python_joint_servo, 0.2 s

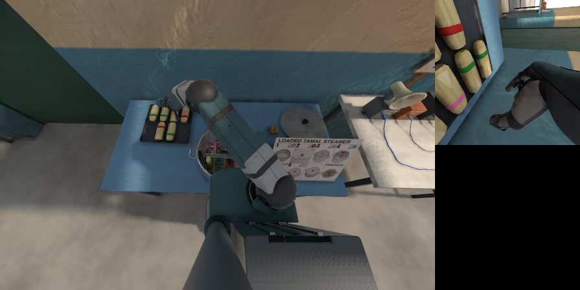R joints -43 63 78 -16 -59, 625 491 156, 70 -5 -71, 7 100 0, 36, tips 15 11 124, 15 82 125, 6 44 74. Torso joints 721. Base. Head 0 66. Camera 0 174 889, 41 0 -91, 0 -100 0
arm.servo_j([-0.744, 1.097, 1.360, -0.286, -1.028])
arm.gripper.move(0.036)
arm.move_thumb(0.015, 0.011, 0.124)
arm.move_index(0.015, 0.082, 0.125)
arm.move_middle(0.006, 0.044, 0.074)
torso.move(0.721)
base.move(0.000, 0.000, 0.000)
head.move(0.004, 1.150)

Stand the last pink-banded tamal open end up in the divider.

arm.servo_j([-0.741, 1.216, 1.281, -0.327, -1.030])
arm.gripper.move(0.037)
arm.move_middle(0.006, 0.044, 0.073)
